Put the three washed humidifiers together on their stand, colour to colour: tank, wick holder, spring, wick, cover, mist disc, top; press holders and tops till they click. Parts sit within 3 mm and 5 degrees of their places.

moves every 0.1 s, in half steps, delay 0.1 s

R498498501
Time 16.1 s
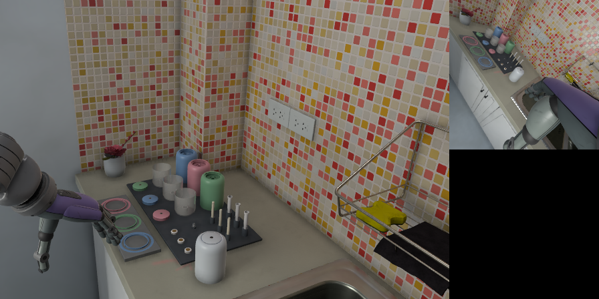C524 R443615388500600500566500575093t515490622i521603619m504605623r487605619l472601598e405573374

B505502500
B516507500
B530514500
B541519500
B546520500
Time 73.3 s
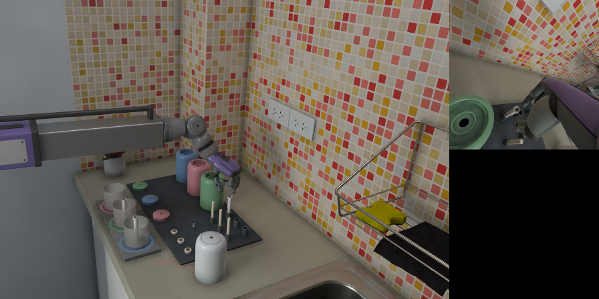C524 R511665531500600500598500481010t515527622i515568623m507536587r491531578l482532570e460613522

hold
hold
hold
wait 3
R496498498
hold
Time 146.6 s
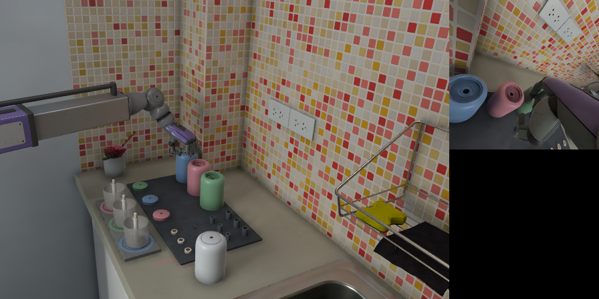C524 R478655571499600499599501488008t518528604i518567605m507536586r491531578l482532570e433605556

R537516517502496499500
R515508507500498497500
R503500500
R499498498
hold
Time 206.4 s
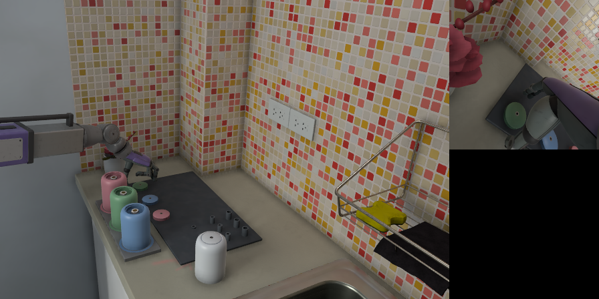C524 R433683575500600500588500548081t515499622i524595622m506595623r491531578l481532570e393629540

R499508498t500504500i500496501m500496500
R500508497t500503500i500496501m500497500
R500508497t500501500i500499500m500498500
R500508497t500506500i500498500m500496500r500500497l501500498
R499506498t500499500m500499500r500501500l501500501
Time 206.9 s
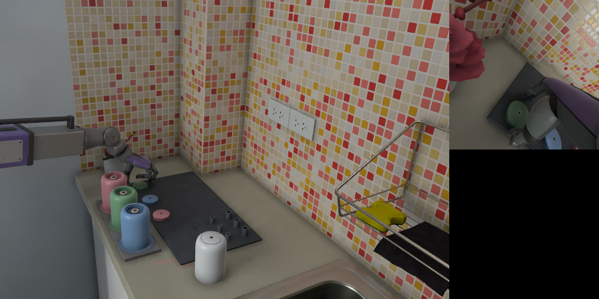C524 R433685576500600500588500548068t515507622i524589623m506589623r491531578l481532570e393631540

R499506498t500502500i500495500m500496500
R499504498t500504500i500493500m500493500r500500501
Rt500509500i500490500m500490500
Rt500510500i500489500m500489500
Rt500508500i500495500m500495500
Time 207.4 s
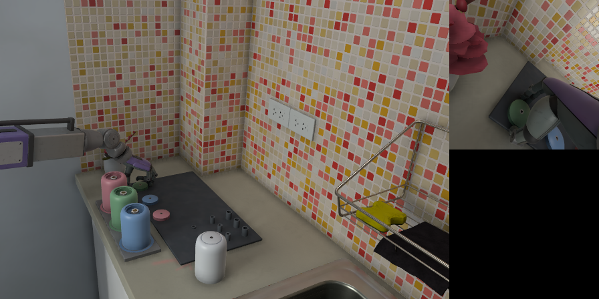C524 R433687576500600500588500548051t515514622i524580623m506580623r491531579l482532571e393632540

Rt500496500i500499500m500499500
Rt500501499i499498500m500498499r500500498l500500499
Rt500506499i499495500m500495499r500499496l501499497
Rt501511499i499495500m500495499l502499496
Rt501510499r500499496l502500496
Rt501513498i500492500m500493499r500499496l502500496
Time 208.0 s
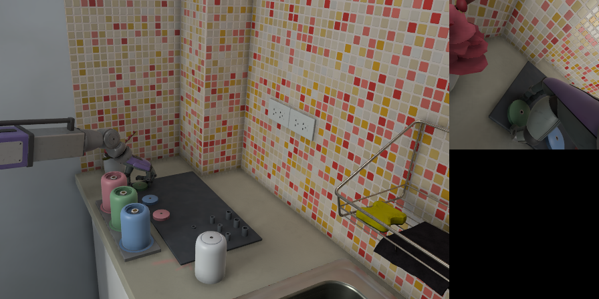C524 R433687575500600500588500548049t515513622i523578623m506577623r491531576l483531567e393632540

R502496499i500491499m500492499r500499496l501499496
R502476499t500513498r500499496l501499496
R500450497r500499496l501499496
R498432494500508500500r500499496
R499426488500514500500t501513498r500499496l500500498
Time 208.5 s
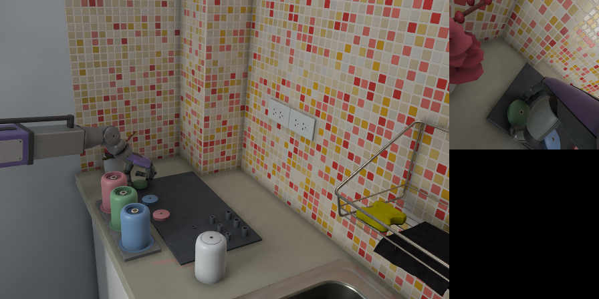C524 R433681575500600500588500548048t515514622i524576623m506576623r492529571l484530560e393625540

R500426480500518500500r500499496l500500498
R499428468500520500500
R498428444500524500500r500500496l500501499
R499430424500528500500
R499440411500532500500
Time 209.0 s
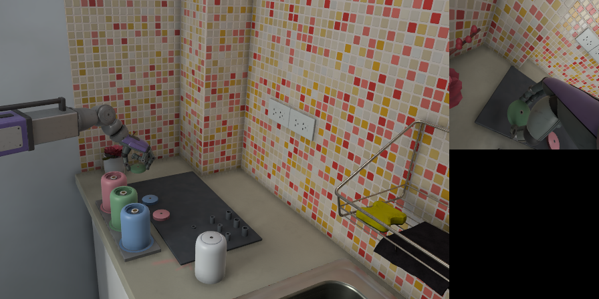C524 R433663567500600501595500532048t515513622i524576623m506576623r492528566l483530557e390611534

R498454410498534501500
R496464411498536501500r500500497l501500500
R499468414498538501500
R498470417500540500500
R499470418499540498500
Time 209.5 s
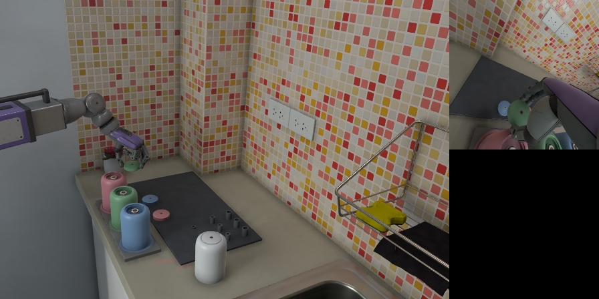C524 R432652546500600501600500501048t515513622i524576623m506576623r492528565l483531556e386603522

R499470418497538500500
R500470416498538501500
R499472414498538501500
R499478414498536501500
R499502434498530501500
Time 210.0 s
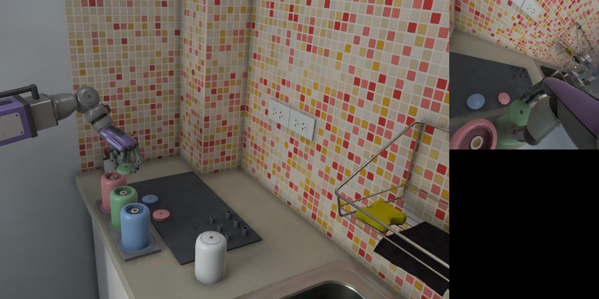C524 R432645525500600501595500469048t515513622i524576623m506576623r492528565l484531556e385597512

R499524458499522498500
R499526481499512498500
hold
hold
R500498500498500501500
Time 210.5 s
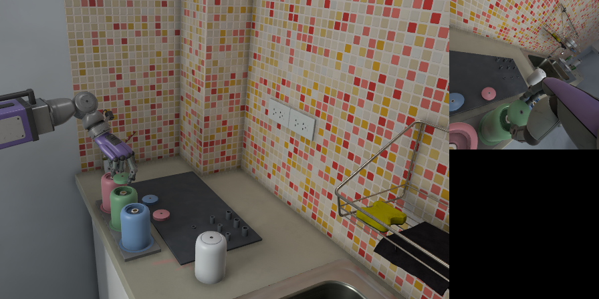C524 R432648517501600500590500456048t515513622i524576623m506576623r492528565l484531556e385600510

hold
hold
R502518499
R502536499
R502542499
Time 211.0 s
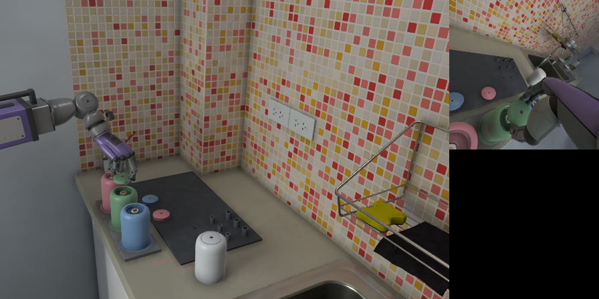C524 R432650518500600500590500456048t515513622i524576623m506576623r492528565l484531556e386603511

R500536497
R500526497
R499518498t501510499i499495500m500495499
R500508500t500503500i500498500m500498500r500500499
Rt500499500i500501500m500501500r500500501l501500500
